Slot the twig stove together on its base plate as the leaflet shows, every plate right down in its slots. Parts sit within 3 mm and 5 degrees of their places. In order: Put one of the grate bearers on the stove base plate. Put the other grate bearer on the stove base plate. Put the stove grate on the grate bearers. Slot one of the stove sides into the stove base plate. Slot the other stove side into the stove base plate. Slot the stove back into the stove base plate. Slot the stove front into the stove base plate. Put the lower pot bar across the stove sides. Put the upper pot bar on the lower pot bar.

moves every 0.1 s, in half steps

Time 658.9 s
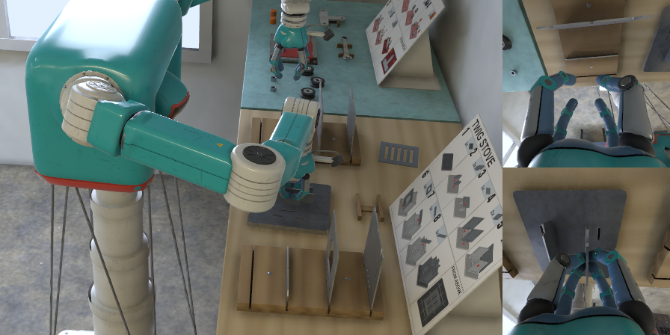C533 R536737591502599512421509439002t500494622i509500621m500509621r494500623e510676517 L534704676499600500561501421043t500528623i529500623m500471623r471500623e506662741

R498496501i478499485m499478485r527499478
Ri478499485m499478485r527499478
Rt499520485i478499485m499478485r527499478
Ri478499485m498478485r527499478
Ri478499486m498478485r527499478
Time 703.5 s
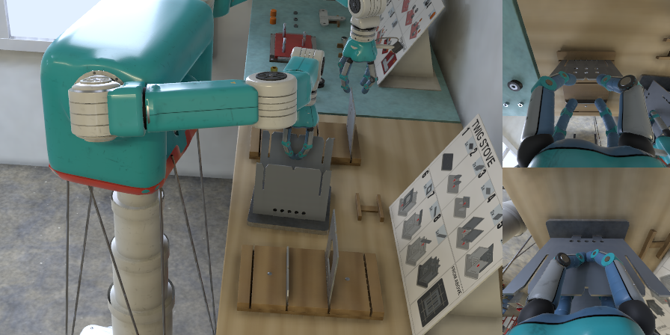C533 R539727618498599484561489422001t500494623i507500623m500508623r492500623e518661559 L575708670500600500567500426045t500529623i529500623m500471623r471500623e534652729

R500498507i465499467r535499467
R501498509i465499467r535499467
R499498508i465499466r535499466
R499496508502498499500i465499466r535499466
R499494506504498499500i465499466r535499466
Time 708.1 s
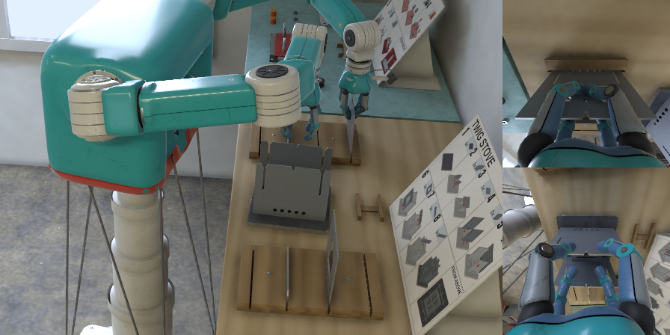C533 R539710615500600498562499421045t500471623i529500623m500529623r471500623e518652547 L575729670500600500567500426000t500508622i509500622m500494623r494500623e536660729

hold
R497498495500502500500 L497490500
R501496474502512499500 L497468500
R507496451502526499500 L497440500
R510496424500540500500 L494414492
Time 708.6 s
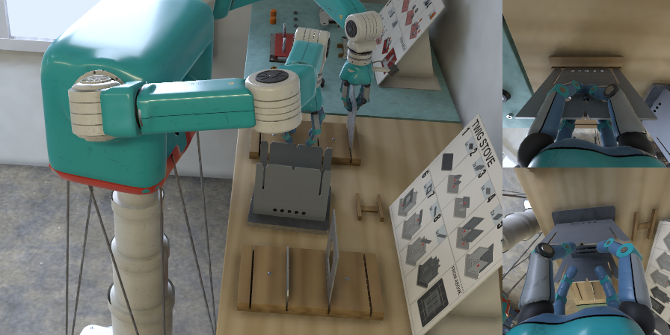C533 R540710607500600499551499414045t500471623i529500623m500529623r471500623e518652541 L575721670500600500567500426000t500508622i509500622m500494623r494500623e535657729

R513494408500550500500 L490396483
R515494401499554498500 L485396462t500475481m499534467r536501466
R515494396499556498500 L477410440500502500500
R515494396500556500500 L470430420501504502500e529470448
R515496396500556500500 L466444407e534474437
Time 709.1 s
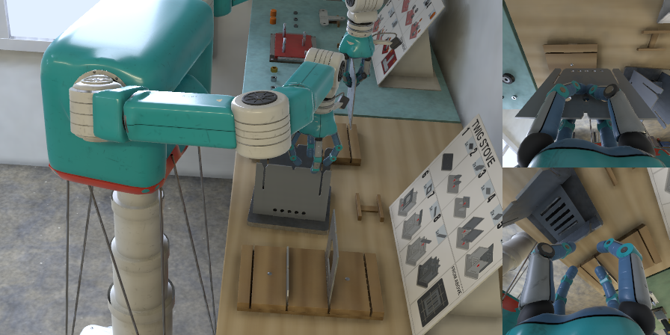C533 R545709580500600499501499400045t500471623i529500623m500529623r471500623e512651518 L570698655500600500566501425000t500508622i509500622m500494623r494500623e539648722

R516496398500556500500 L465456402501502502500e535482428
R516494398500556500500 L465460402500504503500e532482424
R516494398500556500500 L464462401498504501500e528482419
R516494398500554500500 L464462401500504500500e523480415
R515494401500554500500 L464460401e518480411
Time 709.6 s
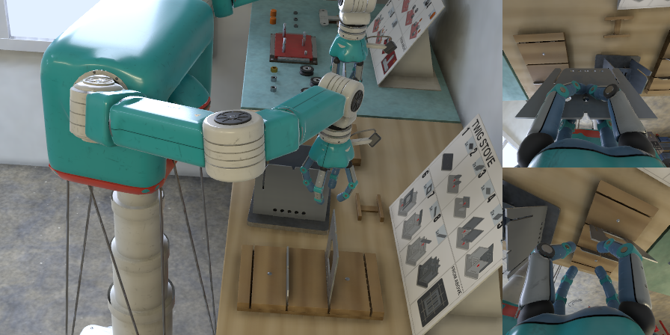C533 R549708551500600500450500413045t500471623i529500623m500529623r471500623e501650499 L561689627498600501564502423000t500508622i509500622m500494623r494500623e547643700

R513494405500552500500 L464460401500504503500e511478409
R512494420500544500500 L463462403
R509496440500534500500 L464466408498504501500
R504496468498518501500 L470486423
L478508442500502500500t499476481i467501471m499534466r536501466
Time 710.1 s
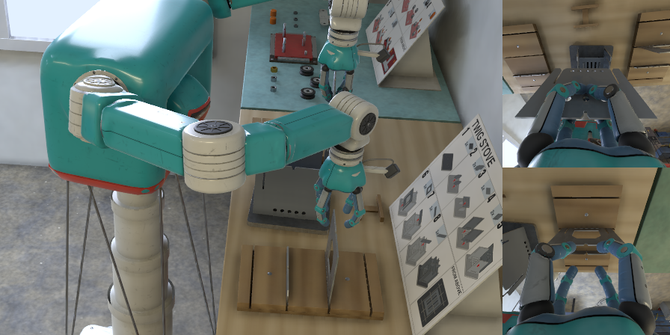C533 R552708535499600500426500433045t500471623i529500623m500529623r471500623e494650491 L552683603497600501561503421000t500508622i509500622m500494623r494500623e548638676

R500496503499500498500 L488530466
L495540486
L496528498
hold
hold
Lt499476481i467501470m499534466r536501466
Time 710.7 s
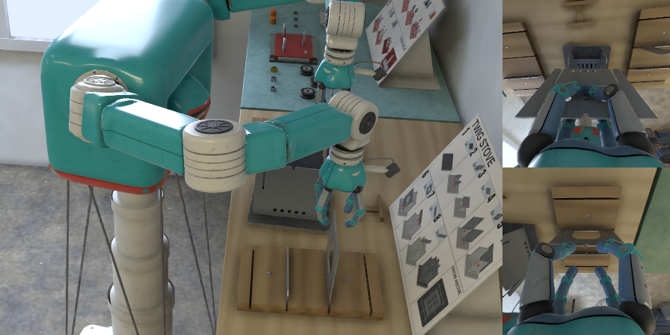C533 R552708535500600500426500433045t500471623i529500623m500529623r471500623e494649491 L551691600497600501561503421000t500508622i509500622m500494623r494500623e549642672

Lt499476481i467501470m499534466r536501466
Lt499476481i467501470m499534466r536501466
Lt499476481i467501470m499534466r536501466
Lt499476481i467501470m499534466r536501466
Lt499476481i467501470m499534466r536501466
Lt499476481i467501470m498534466r536501466
Lt499476481i467501470m498534466r536501466
Lt499476481i467501470m498534466r536501466
L498496501t499476481i467501470m498534465r536501466
Lt499476481i467501470m498534465r536501466
L496496501t499476481i467501470m498534465r536501466
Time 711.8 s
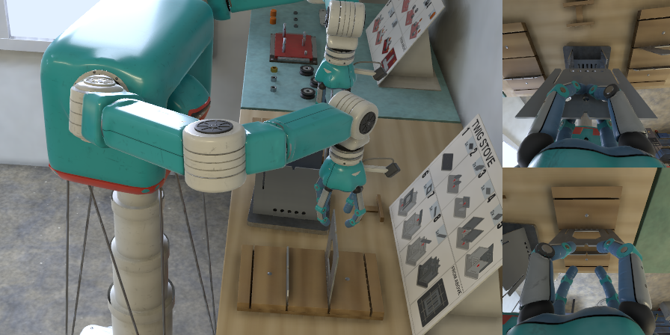C533 R552708535500600500426500433045t500471623i529500623m500529623r471500623e494649491 L551691600497600501561503421000t500508622i509500622m500494623r494500623e549642672

Lt499476481i467501470m498534465r536501466
Lt499476481i467502470m498534465r536501466
L498494501t499476481i467502470m498534465r536502466
L499506498t499476481i467502470m498534465r536502466
L497526495503500500500t499476481i467502470m498534465r536502466
L494540495t499476481i467502470m498534465r536502466
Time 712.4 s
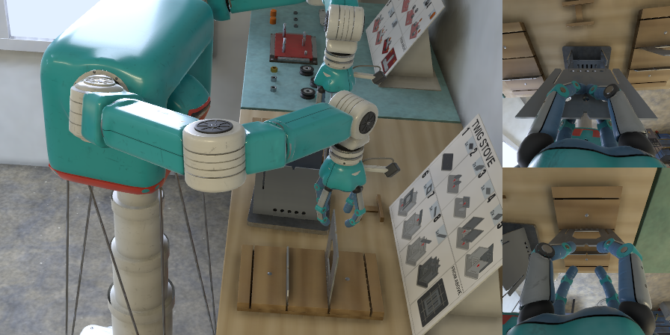C533 R552708535500600500426500433045t500471623i529500623m500529623r471500623e494649491 L551694600496600502561503421001t500508622i509500622m500494623r494500623e549644671

L497546500498500501500t499476481i467502470m498534465r536502466
L499552506493500500500t499476481i467502470m498534465r536502466
L499556508488500501500t499476481i467502470m498534465r536502466
L499548506491500501500t499476481i467502470m498534465r536502466
L500528503t499476481i467502470m498534465r536502466
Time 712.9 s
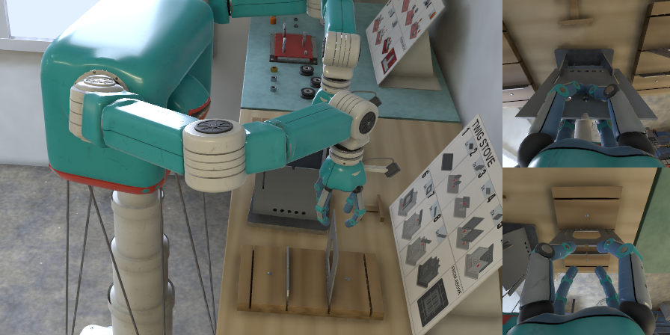C533 R552708535500600500426500433045t500471623i529500623m500529623r471500623e494649491 L551709600495600496561500421001t500508622i509500622m500494623r494500623e551653675

L498512501t499476481i467502470m498534465r536502466
L498508504499500498500t499476481i467502470m498534465r536502466
L499506506t499476481i467502470m498534465r536502466
L498506504502500499500t499476481i467502470m498534465r536502466
L499514498506500498500t499476481i467502470m498534465r536502466
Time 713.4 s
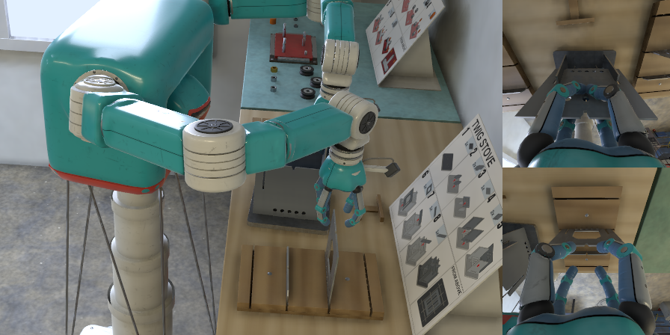C533 R552708535500600500426500433045t500471623i529500623m500529623r471500623e494649491 L551713601496600496561499421000t500508622i509500622m500494623r494500623e552655675

L497526490512500499500t499476481i467502470m498534465r536502466
L498540487512498499500t499476481i467502470m498534465r536502466
L497556492t499476481i467502470m498534465r536502466
L500554500t499476481i467502470m498534465r536502466
L500538503t499476481i467502470m498534465r536502466
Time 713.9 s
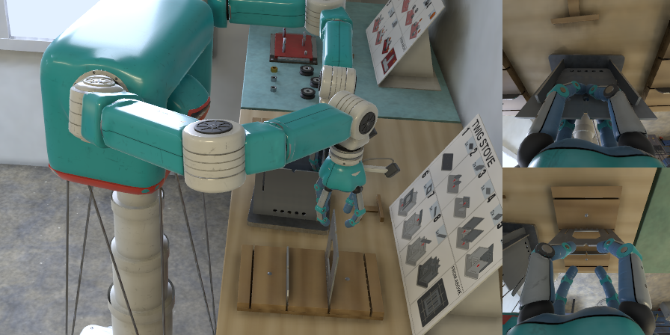C533 R552708535500600500426500433045t500471623i529500623m500529623r471500623e494650491 L551726599496600503562505421000t500507622i508500622m500494623r494500623e551661669

L500516500t499476482i467502470m498534465r536502466
L499504498t499476482i467502470m498534465r536502466
Lt499476482i467502470m498534465r536502466
Lt499476482i467502470m498534465r536502466
Lt499476482i467502470m498534465r536502466
R500506500t500506500i495500500m500495500r506500500 L499502498t499487492i481501487m498521485r521501486
R500522500 L497500500500500500500t500500499i499500500m500501500r501500500
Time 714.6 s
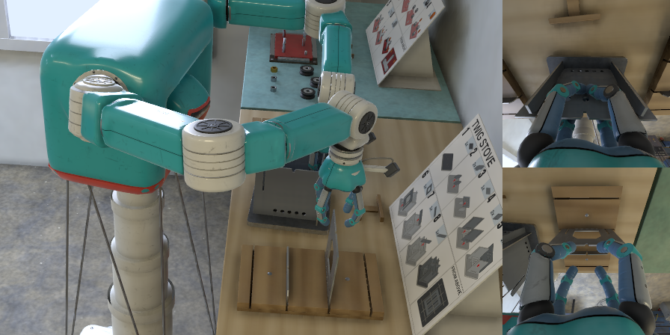C533 R552708535500600500426500433043t500472623i529500623m500528623r472500623e494650491 L551728599496600503562504421001t500508622i509500622m500493623r494500623e551662669

R500542500t500506500i495500500m500494500 Lt500501500i501500500m500499500r499500500
R499554498t500506500i495500500m500494500r506500500 Lt500502500i503500500m500498500r498500500
R499554498t500506500i495500500m500494500r506500500 Lt500503500i504500500m500497499r497500499
R500546500t500506500i495500500m500494500r506500500 Lt500508500i509500500m500491499r490500499
R498530501t500506500i495500500m500494500r506500500 L498496501t500519500i520500500m500480499r479500498
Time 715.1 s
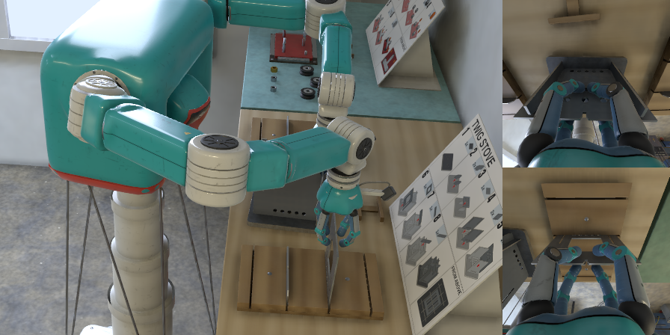C533 R552722535500600500426500433025t500482623i521500623m500520624r481500624e496657491 L551728599496600503562504421010t500513623i513500622m500489623r489500623e551662669

Rt500506500i495500500m500494500r506500500 L498492501t500518500i517500501m500480500r479500499
Rt500506500i495500500m500494500r506500500 L498486501t500511500i511500501m500487501r487500500
Rt500506500i495500500m500494500r506500500 L497482500r495500501
Rt500506500i495500500m500494500r506500500 L497476500
Rt500506499i495500499m500494499r507500499 L498468501
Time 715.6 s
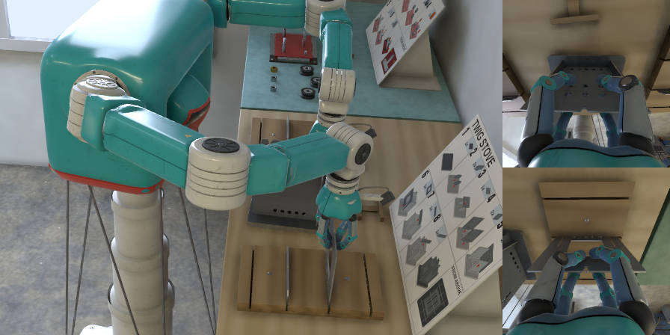C533 R552723535500600500426500433008t500490624i514500623m500512624r488500624e496657491 L551725599496600503562504421044t500529623i529500623m500471623r471500623e551660669

Rt500503499i494500500m500493499r503500499 L498460501
Rt500500499i495500500m500498499r501500499 L497456502
Ri495500500m500499499 L498456501
Rt500502499i498500500m500497499r503500499 L497458500
Rt500513493i485500491m500482490r518500490 L497464500
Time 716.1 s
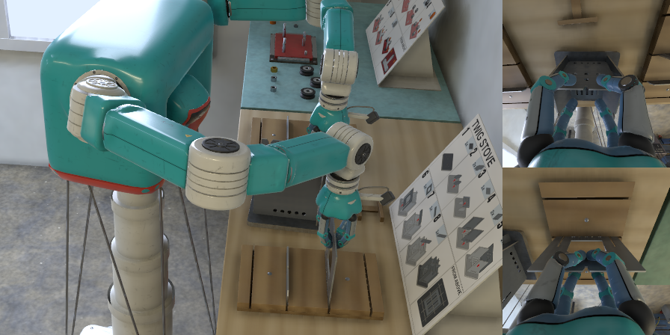C533 R552723535500600500426500433007t500490624i509500624m500510624r489500624e496657491 L551714599496600503561504421044t500529623i529500623m500471623r471500623e551655670

Rt500522485i472500478m500468476r531500477 L498474501
Rt500528477i465500466m500462464r537500465 L498482501
Rt500527479i466500468m500464466r535500467 L497490500
hold
hold
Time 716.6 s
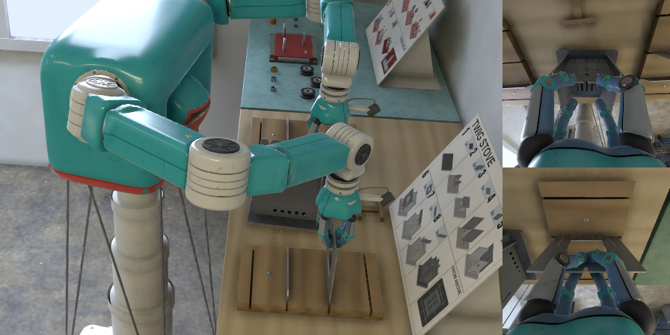C533 R552724535500600500426500433000t500493622i507500622m500507623r493500623e496657491 L551711599496600503561504421044t500529623i529500623m500471623r471500623e551653670

L498498501
hold
hold
R501494502
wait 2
R498494501
hold
R498490501 L498494501
R498470501 L496476508
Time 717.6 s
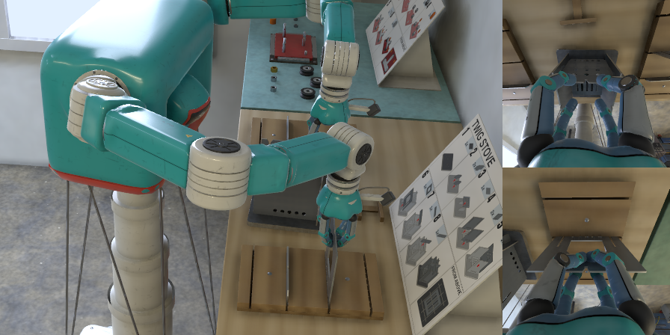C533 R552723535500600500426500433001t500493623i507500622m500507623r493500623e496657492 L551711599496600503561505421044t500529623i529500623m500471623r471500623e551653670

R498446501 L493460517
R498420501 L487468541499498498500
R497402502 L482486564
R496394505 L478508587499498498500
R492396513 L475522599499496498500
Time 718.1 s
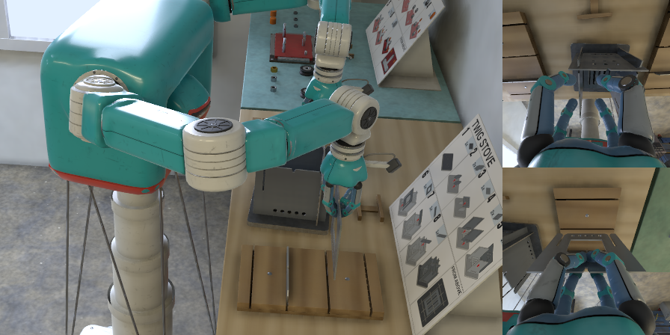C533 R552703535500600500426500433000t500493622i507500622m500507623r493500623e494648492 L548706613498600502563503422044t500529623i529500623m500471623r471500623e551649684

R483406532e500450517 L472526606499496498500e486502601
R474420553 L472526606499496498500
R464442574500502500500 L472526606
R458464586500504500500 L474528605500496500500
R457478592500504500500 L472528603
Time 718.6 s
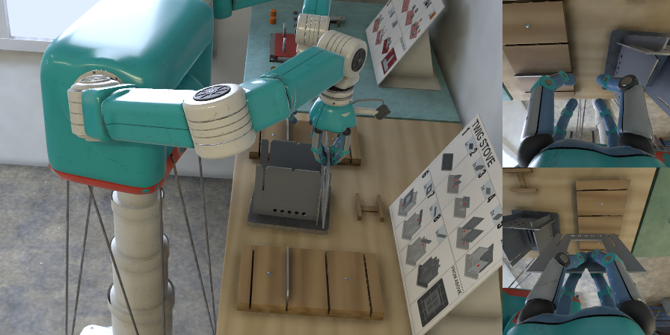C533 R545685551501600500425501434000t500493622i507500622m500507623r493500623e496637498 L541714641499600500565501424044t500529623i529500623m500471623r471500623e544651713

R456486593500504500500 L474532602500496497500
R454488594 L478546589
R454486594500504500500 L483560573500498500500
R457488592 L488562545500498500500
R457488592502504499500 L492554523
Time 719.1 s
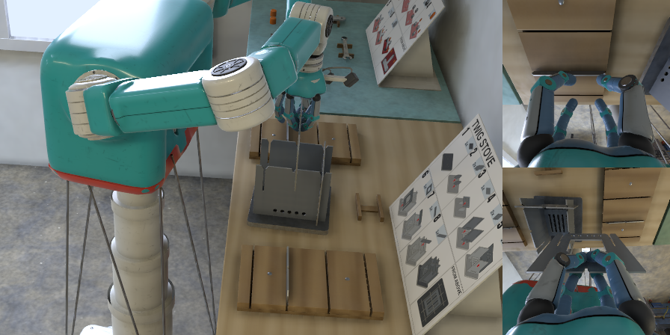C533 R534682577501600500423501436000t500493622i507500622m500507623r493500623e503632511 L536728662500600500567500426044t500529623i529500623m500471623r471500623e532656732

R456488590 L496532508e500514503
R456488590500502500500e517474569 Le503500498
R460488582500504500500
R467494570
R477514543
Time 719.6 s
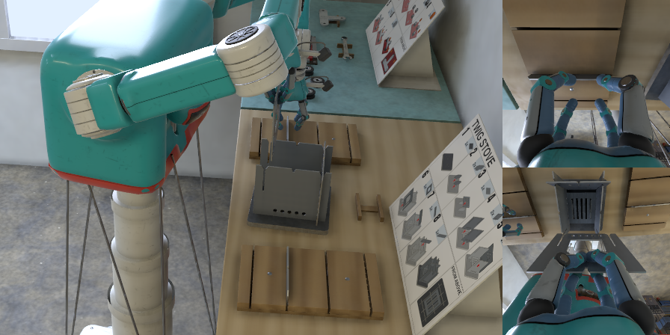C533 R524681600501600500421501439000t500493622i507500622m500507623r493500623e508627529 L535732663500600500568500426044t500529623i529500623m500471623r471500623e532658732

R489524520502500499500
R496518505
hold
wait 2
R497496500
hold
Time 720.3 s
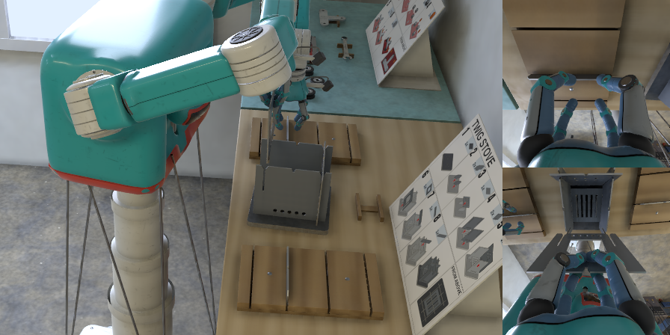C533 R522685602502600501421502439000t500493622i507500622m500507623r493500623e509628531 L535732663500600500568500426044t500529623i529500623m500471623r471500623e532658732

Rt500525480i466500467m500464465
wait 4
R497498500
hold
hold
hold
R500514503498500504500
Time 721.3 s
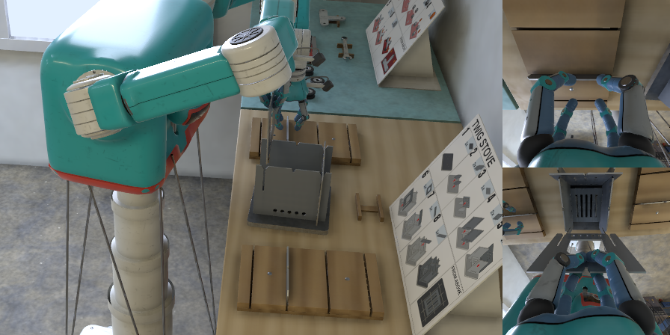C533 R522686602502600501421502439000t500493622i507500622m500507623r493500623e509629531 L535732663500600500568500426044t500529623i529500623m500471623r471500623e532658732

R501532504497500510500
R501540504
R500542503
R496556501
R497572500
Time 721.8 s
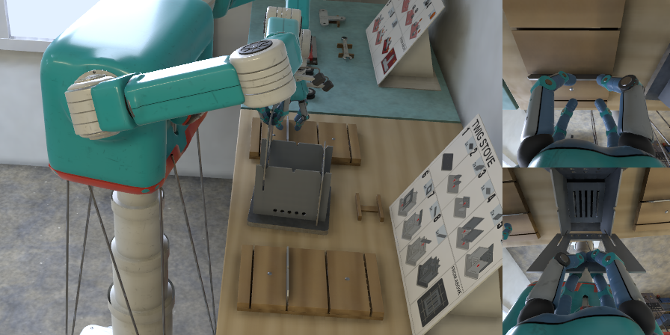C533 R523698603498600499421498439000t500493622i507500622m500507623r493500623e512636532 L535732663500600500568500426044t500529623i529500623m500471623r471500623e532658732

R498580501
R498582501501500502500
R497572500
R499560498
R500538500
